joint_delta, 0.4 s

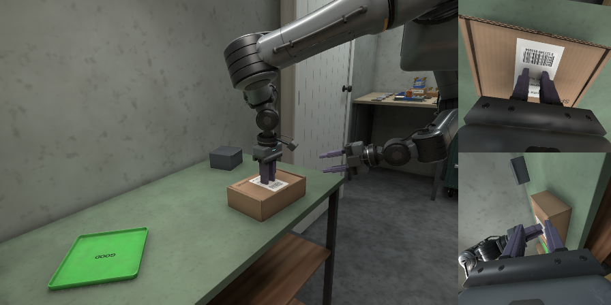R joints -24 15 -69 107 68 1 -85, 269 -33 127, 95 3 -30, -30 8 -95, 39. L joints 70 19 -102 88 -70 -19 142, 431 73 84, 1 0 -100, 28 96 1, 23. Torso joints 580. Base. Camera 70 872 483, 51 -80 -32, -85 -52 -6

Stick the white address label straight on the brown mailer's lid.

R467602516610495455510554 L498501500500500499499501
